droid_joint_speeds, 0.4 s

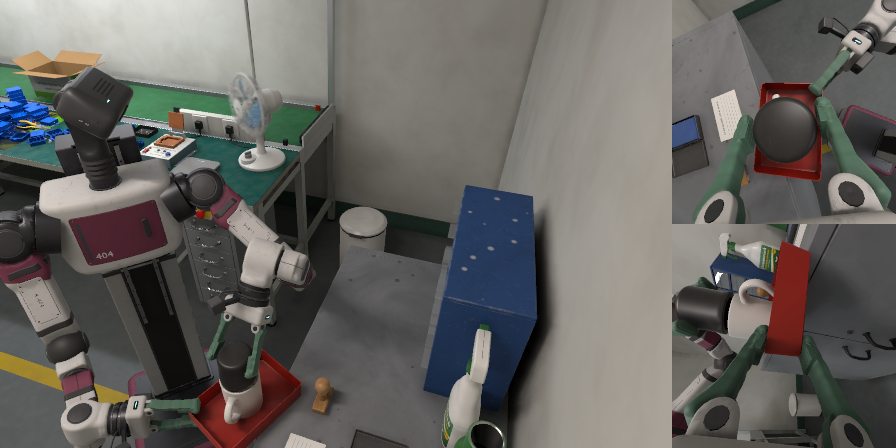R joints 17 -4 73 -99 66 1, 478 43 880, 30 95 -11, -4 -10 -99, 36. L joints 44 35 101 -115 104 -17, 495 142 1018, 37 -50 -79, -79 -61 1, 73. Torso joints 709. Camera 1044 90 1743, -71 35 -61, 44 90 0

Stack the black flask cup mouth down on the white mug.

[0.00, 0.00, 0.00, 0.00, 0.00, 0.00, 1.00, -0.06, -0.02, 0.00, -0.04, -0.03, -0.04, 0.37, 0.000]
